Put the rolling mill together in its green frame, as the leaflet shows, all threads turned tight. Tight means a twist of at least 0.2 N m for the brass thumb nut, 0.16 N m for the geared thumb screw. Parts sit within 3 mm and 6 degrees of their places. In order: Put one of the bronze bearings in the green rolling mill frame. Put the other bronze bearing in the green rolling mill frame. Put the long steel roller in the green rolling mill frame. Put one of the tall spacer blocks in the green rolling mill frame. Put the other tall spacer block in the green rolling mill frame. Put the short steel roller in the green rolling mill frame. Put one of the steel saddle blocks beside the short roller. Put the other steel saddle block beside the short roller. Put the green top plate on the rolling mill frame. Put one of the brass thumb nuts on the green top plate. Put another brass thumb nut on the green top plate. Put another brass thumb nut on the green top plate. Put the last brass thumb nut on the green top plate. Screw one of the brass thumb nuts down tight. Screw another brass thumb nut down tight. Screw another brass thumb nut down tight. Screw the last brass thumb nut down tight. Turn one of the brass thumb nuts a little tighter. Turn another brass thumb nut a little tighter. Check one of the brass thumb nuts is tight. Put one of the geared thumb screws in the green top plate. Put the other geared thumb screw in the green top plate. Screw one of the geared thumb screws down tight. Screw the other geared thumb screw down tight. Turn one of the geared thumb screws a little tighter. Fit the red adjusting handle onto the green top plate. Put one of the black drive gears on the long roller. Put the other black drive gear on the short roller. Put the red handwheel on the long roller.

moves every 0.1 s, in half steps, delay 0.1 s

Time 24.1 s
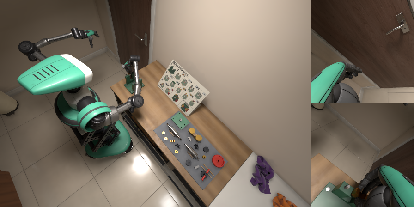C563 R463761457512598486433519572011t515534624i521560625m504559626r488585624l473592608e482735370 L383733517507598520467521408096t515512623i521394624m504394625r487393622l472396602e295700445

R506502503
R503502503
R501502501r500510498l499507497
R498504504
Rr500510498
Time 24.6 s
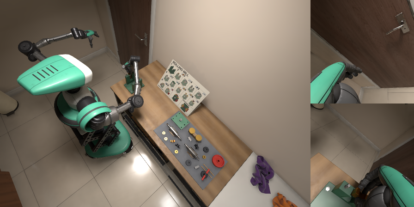C563 R463762458512598486433519572011t515534624i521560625m504559626r488588624l473594607e482735370 L382733517507598520467522408096t515512623i521394624m504394625r487393622l472396602e295700445

R499504501506500503500r500506499
R500506497512498508500
R503508494521498511500m500498499
R503510492524500511500
R503508494515500508500
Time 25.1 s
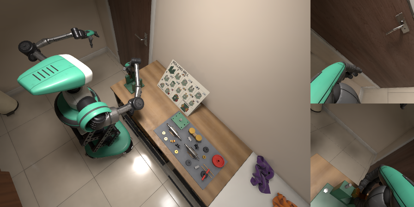C563 R463763457508600495432510572011t516533625i521559625m504559625r488599622l472599605e483739366 L383733517507598520467522408096t515512623i521394624m504394625r487393622l472396602e295700445

hold
hold
R501506499504500502500
R500512497508500503500
R500522497508502503500
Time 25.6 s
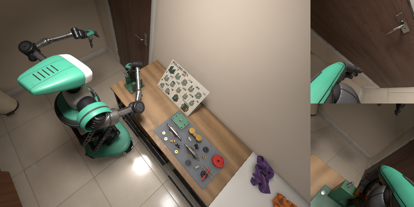C563 R463765457504600502431501573011t515534625i521560625m504559625r488599622l472599605e484743362 L383733517507598520467522408096t515512623i521394624m504394625r487393622l472396602e295700445

R500528497504504499500
R499536499502504493500e502508487
R497542500499504487500
R497542500499504484500
R497540500502502485500
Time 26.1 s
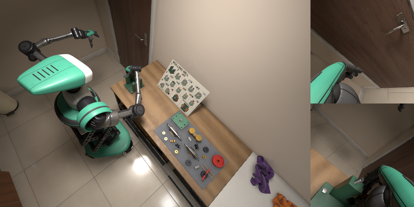C563 R463773457508599506433501574011t515534624i521560625m504560626r488599622l472599605e484747358 L383733517507598520467522408096t515512623i521394624m504394625r487393622l472396602e295700445

R499534499
R500530500502500496500
R500526500
R500520500
R501512499
